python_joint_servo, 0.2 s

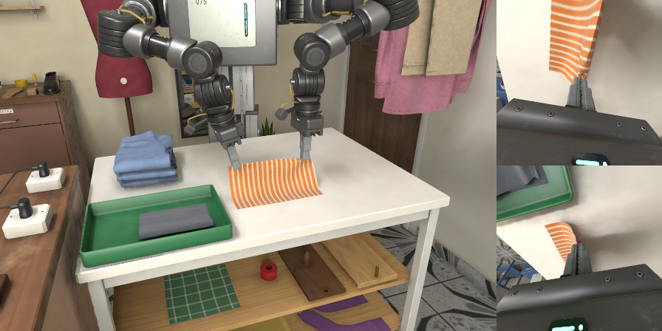R joints 83 -1 -103 79 -64 2 61, 491 60 913, -7 23 -97, -94 -33 -1, 2. L joints 93 36 -119 120 -64 -11 -80, 423 251 911, 0 0 -100, -94 -33 0, 2. Torso joints 812. Base. Camera 1400 148 1313, -91 -6 -41, -5 100 -2
right.servo_j([1.457, -0.018, -1.794, 1.384, -1.117, 0.041, 1.061])
right.gripper.move(0.002)
left.servo_j([1.625, 0.626, -2.082, 2.094, -1.122, -0.195, -1.390])
left.gripper.move(0.002)
torso.move(0.812)
base.move(0.000, 0.000, 0.000)

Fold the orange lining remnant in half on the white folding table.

right.servo_j([1.492, 0.018, -1.756, 1.486, -1.159, 0.039, 1.124])
right.gripper.move(0.000)
left.servo_j([1.683, 0.612, -2.074, 2.173, -1.150, -0.163, -1.300])
left.gripper.move(0.000)
